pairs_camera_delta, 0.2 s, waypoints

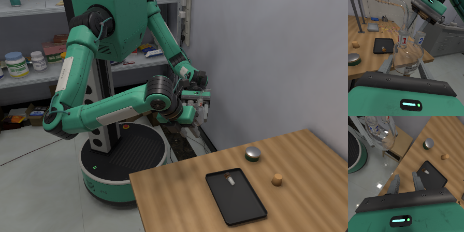R 52 55 875, 44 56 71, 85 1 -53, 36. L 75 6 1008, -10 74 -66, -100 -6 8, 69. Camera 711, 1 -81 -59

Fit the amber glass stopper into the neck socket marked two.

R: position x=+13 y=+13 z=-5 rotation rx=-6.4 ry=-7.5 rz=-1.7 | L: position x=+0 y=+0 z=+0 rotation rx=-0.1 ry=+0.0 rz=+0.0 grip=-10
